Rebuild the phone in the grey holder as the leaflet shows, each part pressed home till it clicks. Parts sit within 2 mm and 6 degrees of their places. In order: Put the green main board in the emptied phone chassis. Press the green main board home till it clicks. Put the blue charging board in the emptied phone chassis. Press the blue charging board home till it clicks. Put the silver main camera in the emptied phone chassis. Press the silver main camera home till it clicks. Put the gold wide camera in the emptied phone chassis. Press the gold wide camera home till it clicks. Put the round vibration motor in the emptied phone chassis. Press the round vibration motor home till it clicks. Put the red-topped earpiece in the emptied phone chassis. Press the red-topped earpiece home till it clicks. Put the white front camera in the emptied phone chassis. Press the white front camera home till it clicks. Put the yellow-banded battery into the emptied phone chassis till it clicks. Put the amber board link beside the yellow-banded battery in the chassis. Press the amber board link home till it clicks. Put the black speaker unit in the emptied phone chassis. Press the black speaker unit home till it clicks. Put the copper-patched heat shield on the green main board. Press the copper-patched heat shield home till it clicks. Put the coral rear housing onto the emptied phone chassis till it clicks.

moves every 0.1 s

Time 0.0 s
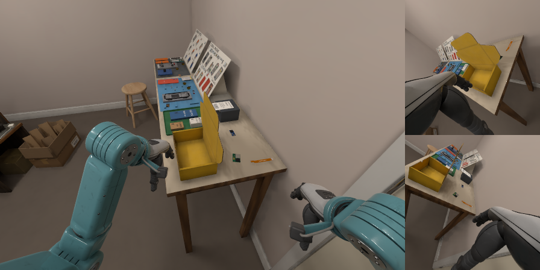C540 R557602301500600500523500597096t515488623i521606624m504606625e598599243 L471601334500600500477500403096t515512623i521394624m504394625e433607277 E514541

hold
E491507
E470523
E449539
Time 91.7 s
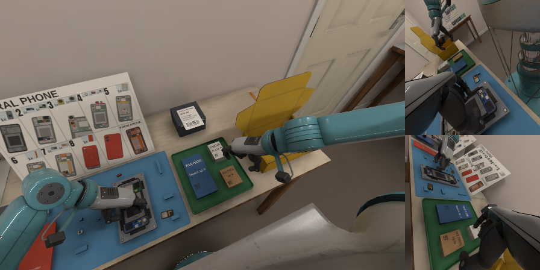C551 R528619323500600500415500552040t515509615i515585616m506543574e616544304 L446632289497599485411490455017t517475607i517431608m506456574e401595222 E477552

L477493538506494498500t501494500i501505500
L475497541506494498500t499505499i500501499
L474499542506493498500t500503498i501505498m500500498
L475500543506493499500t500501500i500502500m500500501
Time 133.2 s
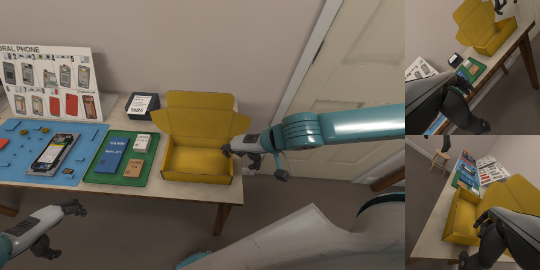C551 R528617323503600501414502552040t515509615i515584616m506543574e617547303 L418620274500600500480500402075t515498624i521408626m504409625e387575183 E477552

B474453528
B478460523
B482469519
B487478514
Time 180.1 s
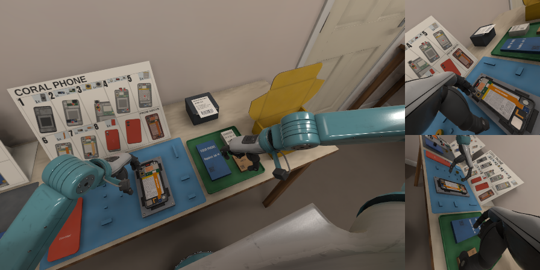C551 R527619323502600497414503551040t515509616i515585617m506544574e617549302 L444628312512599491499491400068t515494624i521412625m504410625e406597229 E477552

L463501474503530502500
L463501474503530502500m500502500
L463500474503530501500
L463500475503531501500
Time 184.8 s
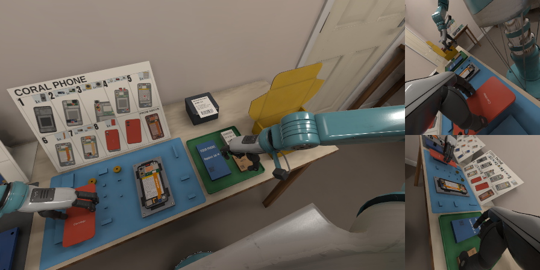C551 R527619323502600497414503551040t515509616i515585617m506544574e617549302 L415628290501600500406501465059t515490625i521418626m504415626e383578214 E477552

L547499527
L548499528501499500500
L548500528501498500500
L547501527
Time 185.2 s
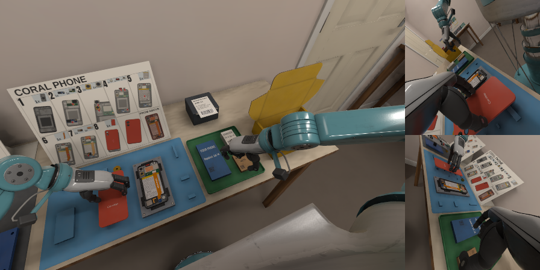C551 R527619323502600497414503551040t515509616i515585617m506544574e617549302 L435628301500600500407500463059t515490625i521418626m504415626e391584228 E477552

L547501527
L545503526500499500500
L540506523
L528510515
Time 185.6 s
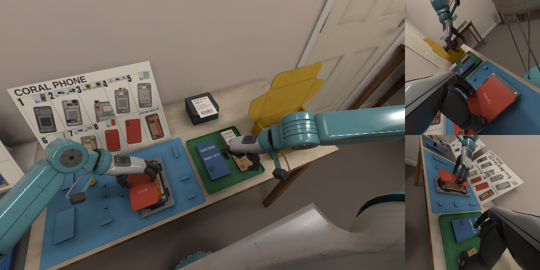C551 R527619323502600497414503551040t515509616i515585617m506544574e616549302 L453629312500600499408500461059t515490625i521418626m504415626e401589242 E477552

L515512508501499500500
L506509503
L502504501
hold
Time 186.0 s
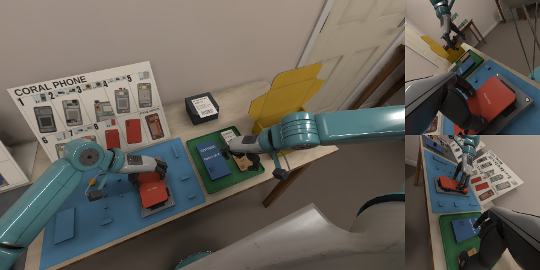C551 R527619323502600497414503551040t515509616i515585617m506544574e617549302 L458633315500600500408500461059t515490625i521418626m504415626e405590244 E477552

hold
hold
L501503500
L502506499
L501506499
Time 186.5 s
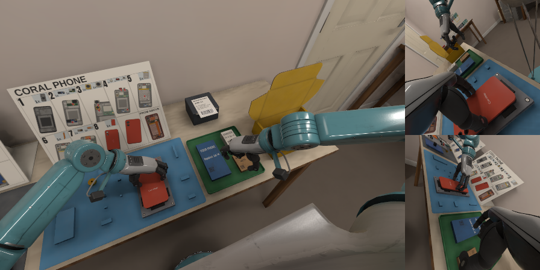C551 R527619323502600497414503551040t515509616i515585617m506544574e617549302 L458634314500600500408500461059t515490625i521418626m504415626e405591243 E477552

L500504500
L500503500
L500502500
hold
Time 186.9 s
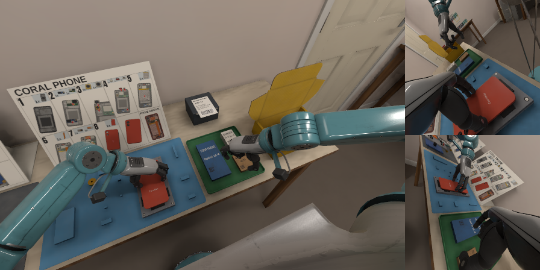C551 R527619323502600497414503551040t515509616i515585617m506544574e617549302 L458635314500600500408500461059t514491625i521418626m504415626e405591243 E477552

hold
hold
L500502500
L500505500
L500507500
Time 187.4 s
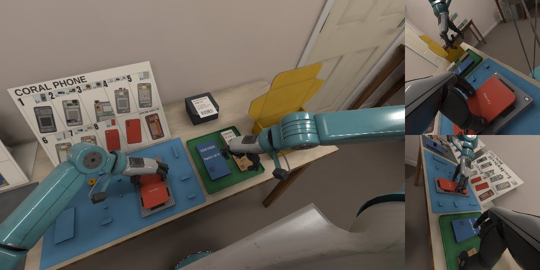C551 R527619323502600497414503551040t515509616i515585617m506544574e617549302 L458636315501600501408501461059t514491625i521419626m504416625e406591243 E477552

L500510500499500500500
L500512499
L499514499
hold
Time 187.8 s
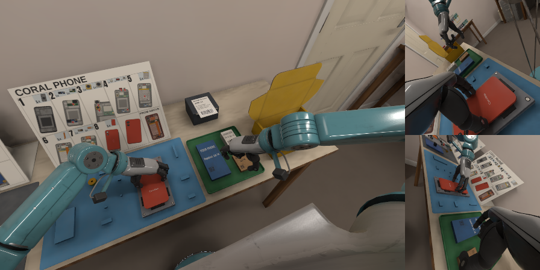C551 R527619323502600497414503551040t515509616i515585617m506544574e616549303 L458636315501600501408501461059t514492624i521420625m504417625e406591244 E477552

hold
L499507499499500500500t501490500m500501500
L500501500t501493500i499500500m500499500
L500500500t501500500i500494500m500495500
L501499500500500499500t501505500i500490500m500492500
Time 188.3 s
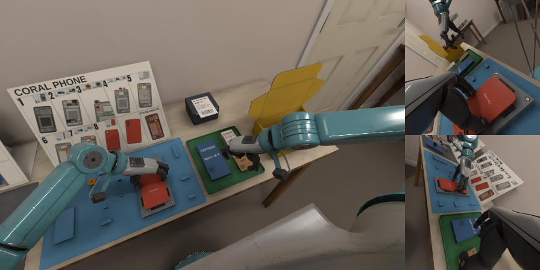C551 R527619323502600497414503551040t515509616i515585617m506544574e617549302 L458636315501600500408501461061t515492624i521417625m504414625e406591243 E477552

L501492500t500507500i500489500
L499484499t500507500
L496474498t500503500
L492468495
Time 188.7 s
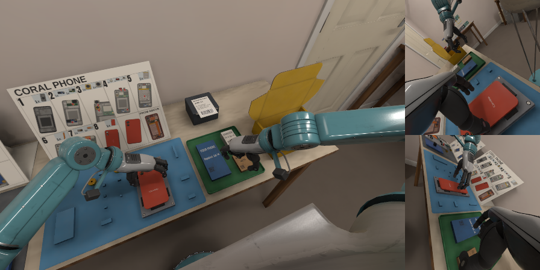C551 R527619323502600497414503551040t515509616i515585617m506544574e617549302 L457628314502600501408502461075t515499625i521408625m504409625e404590243 E477552

L483467488
L473470481
L465479475
L462487473
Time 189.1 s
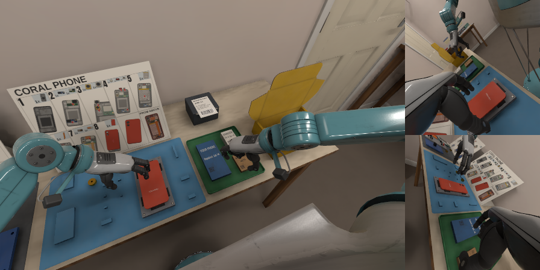C551 R527619323502600497414503551040t515509616i515585617m506544574e617549302 L446617306502600501408502460075t515498625i521408625m504409625e395585237 E477552

L463494473
L466498476
L473500481
L481501487
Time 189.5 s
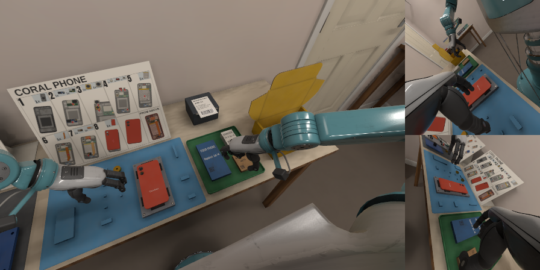C551 R527619323502600497414503551040t515509616i515585617m506544574e617549302 L433616296502600501408502461075t515498625i521408625m504409625e387581224 E477552

L490500493
hold
L500500500
hold
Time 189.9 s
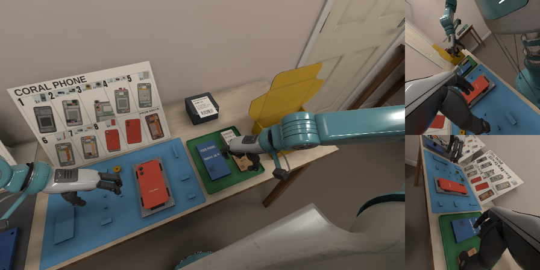C551 R527619323502600497414503551040t515509616i515585617m506544574e617549302 L431616295502600500408502461075t515498625i521408625m504409625e385580222 E477552

hold
hold
hold
hold
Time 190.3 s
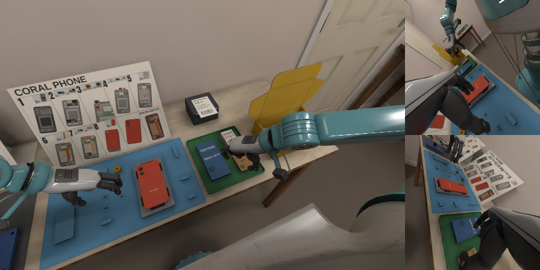C551 R527619323502600497414503551040t515509616i515585617m506544574e617549302 L431616295502600500408502461075t515498625i521408625m504409625e385580222 E477552

hold
hold
hold
hold
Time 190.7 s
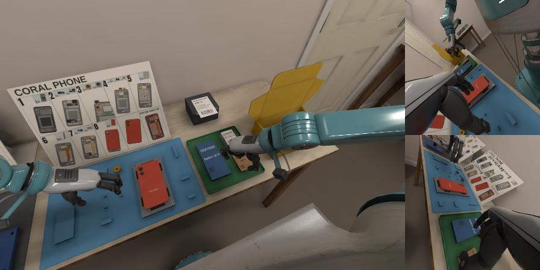C551 R527619323502600497414503551040t515509616i515585617m506544574e617549302 L431616295502600500408502461075t515498625i521408625m504409625e385580222 E477552

done
